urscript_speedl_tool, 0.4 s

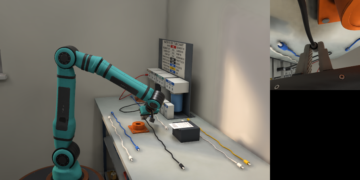R 58 581 1676, -28 70 66, -92 0 -39, 13. Camera 623, 0 24 97, 100 0 0

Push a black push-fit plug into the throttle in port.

speedl(in_tool([-0.208, 0.055, 0.051, 0.51, 0.01, 0.46]), a=5)
rq_move(255)
